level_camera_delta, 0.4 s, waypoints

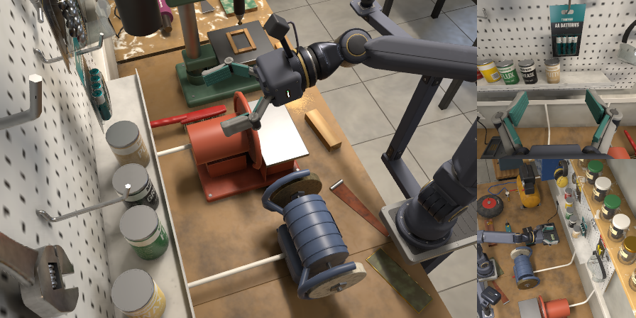R -59 449 405, -94 18 -30, -30 0 95, 96. Camera 1929, -4 83 56, 100 4 0

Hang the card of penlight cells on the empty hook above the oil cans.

R437459517487500542500
